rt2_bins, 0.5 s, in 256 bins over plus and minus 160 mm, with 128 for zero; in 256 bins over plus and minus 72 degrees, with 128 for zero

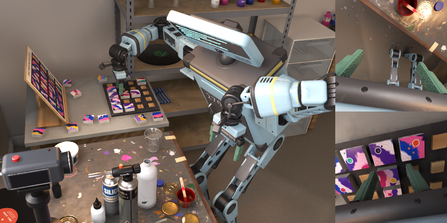R 308 -534 55, 0 -1 -100, -31 -95 1, 60. L 324 219 212, 0 -2 -100, 0 -100 2, 110. Base. Camera 1082 816 1026, -52 -63 -58, -80 60 5

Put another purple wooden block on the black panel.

0 216 56 132 128 128 152 116 128 128 128 128 128 128 0 128 128 128
